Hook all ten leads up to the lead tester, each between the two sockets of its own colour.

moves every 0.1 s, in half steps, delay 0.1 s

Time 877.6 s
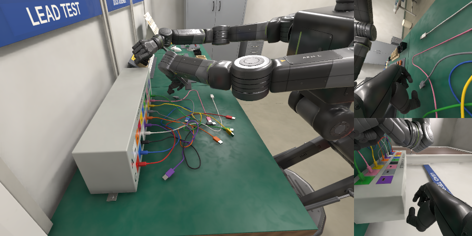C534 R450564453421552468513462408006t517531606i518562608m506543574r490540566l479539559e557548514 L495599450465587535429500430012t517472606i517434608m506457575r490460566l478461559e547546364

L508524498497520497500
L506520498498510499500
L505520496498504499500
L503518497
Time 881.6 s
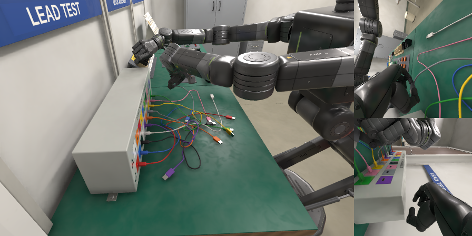C534 R450564453421552468513463408006t517531606i518562608m506543574r490540566l479539559e557548514 L493590447459585532438499421003t520466607i518440609m506455563r490457556l478458551e546542356

L487476483506470505500e500472466
L486484481504474505500e501472475
L483490480504476505500e501476481
L483496480501476504500
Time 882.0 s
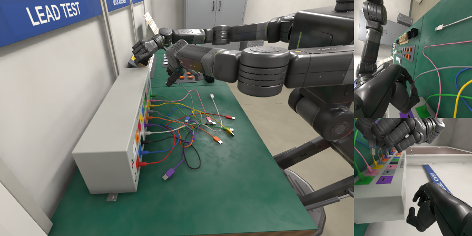C534 R450564453421552468513462408006t517531606i518562608m506543574r490540566l479539559e557548514 L489585443449583523458500409003t519465607i518439609m506455563r490457556l478458551e546536348

L478498477501476504500
L479500479501476504500
L478500477502476506500
L481500479501476504500
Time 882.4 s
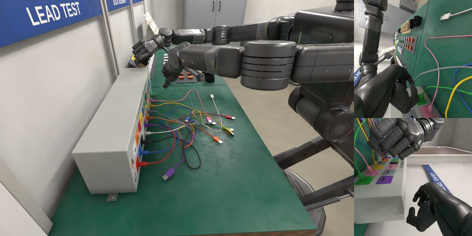C534 R450564453421552468513462408006t517531606i518562608m506543574r490540566l479539559e557548514 L484585439443581515474500403003t519465607i518439609m506455563r490457556l478458551e546532346

L480498477501476504500
L478498477501476504500
L478498477502478506500
L479498479501476504500
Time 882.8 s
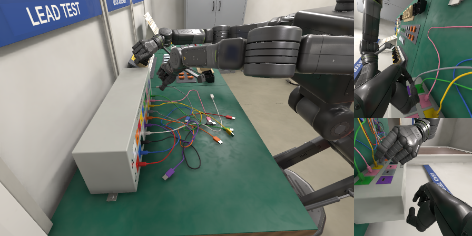C534 R450564453421552468513462408006t517531606i518562608m506543574r490540566l479539559e557548514 L479585434439579506490500400003t519465607i518439609m506455563r490457556l478458551e547526345

L483500480501478504500t502471477i508531473
L487498485501482504500e500488508
L493498490501488502500
L496498493
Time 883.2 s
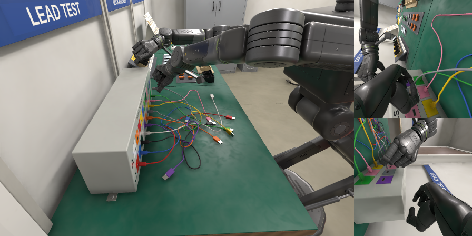C534 R450564453421552468513462408006t517531606i518562608m506543574r490540566l479539559e557548514 L476586431437578498504501400003t519465607i518439609m506455563r490457556l478458551e547520347

hold
hold
hold
hold
L502498499499500498500
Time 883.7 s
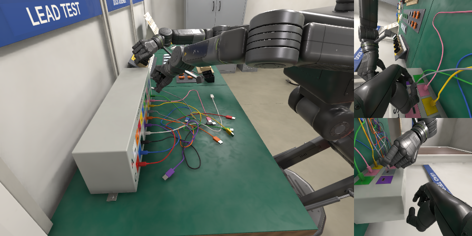C534 R450564453421552468513462408006t517531606i518562608m506543574r490540566l479539559e557548514 L475586430437578497505501400003t519465607i518439609m506455563r490457556l478458551e547521347

L502498499498500494500
L499498498500500492500
L499500498500502492500
L499498498502502491500
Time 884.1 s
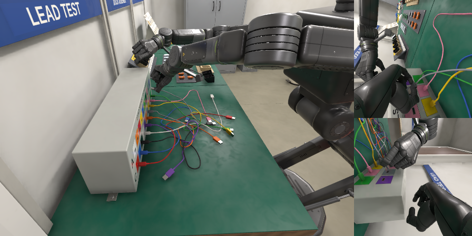C534 R450564453421552468513462408006t517531606i518562608m506543574r490540566l479539559e557548514 L475586430440580497505500400003t519465607i518439609m506455563r490457556l478458551e547522347

L499498498500502494500
L499498498500502494500
L500498500500502492500
L499498498502502491500
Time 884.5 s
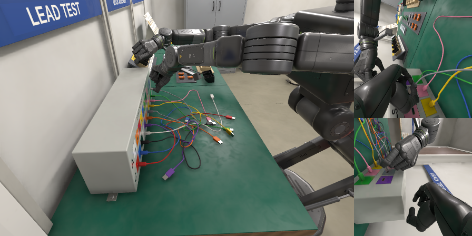C534 R450564453421552468513462408006t517531606i518562608m506543574r490540566l479539559e557548514 L474586430445583498504500400003t519465607i518439609m506455563r490457556l478458551e546525347

L498498499502502491500
L498498499500502492500
L500498500500502492500
L500496500500502494500
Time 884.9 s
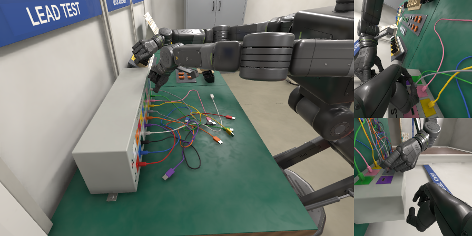C534 R450564453421552468513463408006t517531606i518562608m506543574r490540566l479539559e557548514 L474587430450587499502500400003t519465607i518439609m506455563r490457556l478458551e546529349

L502496499500502494500
L501498498501500496500
hold
L501498498
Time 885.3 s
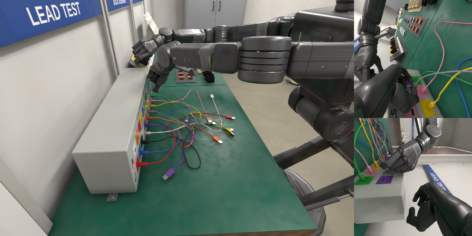C534 R450564453421552468513462408006t517531606i518562608m506543574r490540566l479539559e557548514 L474587431453588499501500400003t519465607i518439609m506455563r490457556l478458551e546530350

L502496499500500500500
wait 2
L503498497
L503498497499502504500t502471477i508531472
L501498496500502513500
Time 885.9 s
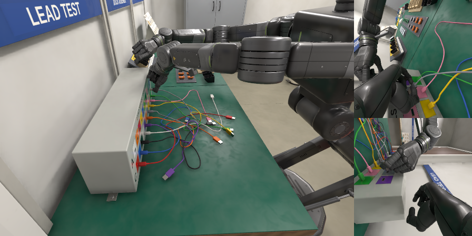C534 R450564453421552468513462408006t517531606i518562608m506543574r490540566l479539559e557548514 L473587431454589499501500400003t519465607i518439609m506455563r490457556l478458551e546531350

L499498496499502517500e502486493
L499500496498502520500
L499500498498502515500
L499500498
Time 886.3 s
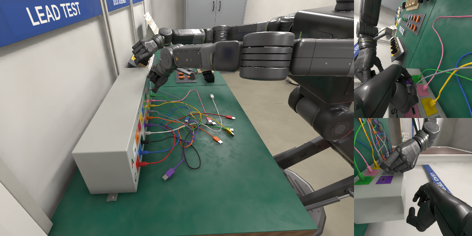C534 R450564453421552468513463408006t517531606i518562608m506543574r490540566l479539559e557548514 L473587430445584499500499400003t517465607i518439609m506455563r490457556l478458551e546528349

L498498499
L498498499
L498498499
hold
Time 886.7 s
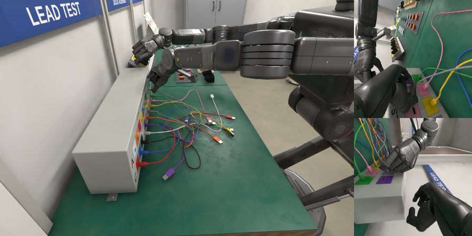C534 R450564453421552468513462408006t517531606i518562608m506543574r490540566l479539559e557548514 L472587430443582499500499400003t516465607i518439609m506455563r490457556l478458551e546528349

L497496497t504473478
L497496497
hold
hold
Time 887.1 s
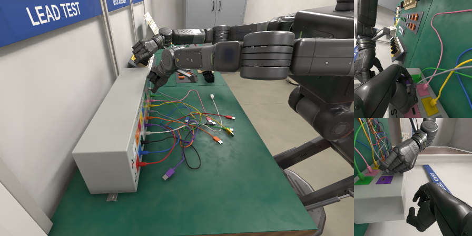C534 R450564453421552468513462408006t517531606i518562608m506543574r490540566l479539559e557548513 L472587430443582499499498400003t516465606i518439609m506455563r490457556l478458551e546529349

hold
hold
hold
Lt505473479
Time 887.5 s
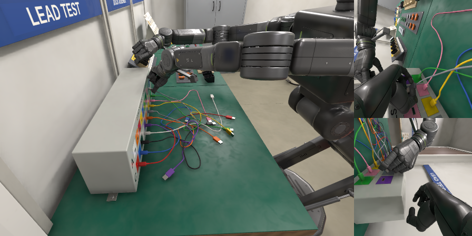C534 R450564453421552468513462408006t517531606i518562608m506543574r490540566l479539559e557548513 L472588430443582499499498400003t515464606i518438609m506455563r490457556l478458551e546529349

hold
hold
hold
L501496498
L505498496
